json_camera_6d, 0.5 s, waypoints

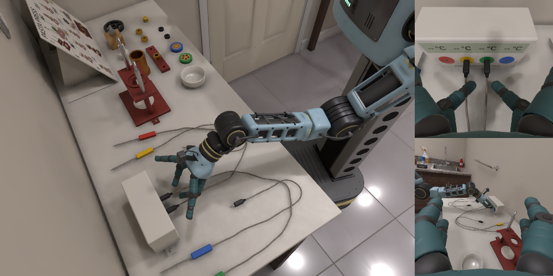R -64 -462 806, 10 86 -50, -98 1 -18, 112, tips 19 -66 131, 19 66 131, -19 66 131, -19 -66 131. L -85 132 742, -64 69 34, -50 -71 50, 112, tips 19 92 115, 19 -92 115, -19 -20 131, -19 20 131. Base. Camera 757, -5 -55 -83
{"right": {"position": [-0.064, -0.462, 0.806], "rotation": [0.154, -0.508, -0.848, -0.983, 0.007, -0.183], "gripper": 0.112, "thumb": [0.019, -0.066, 0.131], "index": [0.019, 0.066, 0.131], "middle": [-0.019, 0.066, 0.131], "ring": [-0.019, -0.066, 0.131]}, "left": {"position": [-0.085, 0.132, 0.742], "rotation": [-0.588, -0.151, -0.795, -0.497, -0.708, 0.502], "gripper": 0.112, "thumb": [0.019, 0.092, 0.115], "index": [0.019, -0.092, 0.115], "middle": [-0.019, -0.020, 0.131], "ring": [-0.019, 0.020, 0.131]}, "base": [0.000, 0.000, 0.000]}

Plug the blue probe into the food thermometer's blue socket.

{"right": {"position": [-0.064, -0.463, 0.806], "rotation": [0.156, -0.507, -0.848, -0.983, 0.006, -0.184], "gripper": 0.112, "thumb": [0.019, -0.066, 0.131], "index": [0.019, 0.066, 0.131], "middle": [-0.019, 0.066, 0.131], "ring": [-0.019, -0.066, 0.131]}, "left": {"position": [0.043, 0.131, 0.724], "rotation": [-0.606, -0.164, -0.779, -0.465, -0.721, 0.514], "gripper": 0.112, "thumb": [0.019, 0.092, 0.115], "index": [0.019, -0.092, 0.116], "middle": [-0.019, -0.020, 0.131], "ring": [-0.019, 0.019, 0.131]}, "base": [0.000, 0.000, 0.000]}
